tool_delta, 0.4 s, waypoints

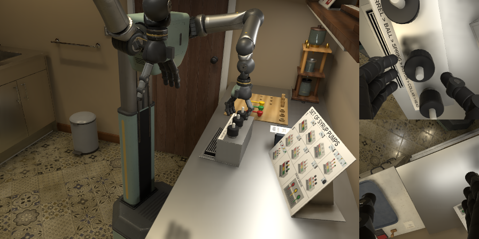R -58 306 826, 0 100 0, 58 0 82, 126, tips 0 -75 145, 23 74 147, 0 74 147, -23 74 147. L 298 573 1234, -1 100 0, 74 1 -67, 63, tips 0 41 145, 23 -39 146, 0 -40 147, -23 -40 147. Base. Camera 1626, 2 44 90, 100 -3 0

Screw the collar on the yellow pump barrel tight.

R500500500500500500500 L500500499500500405501t500500500i500500500m500500500r500500500 B500500500
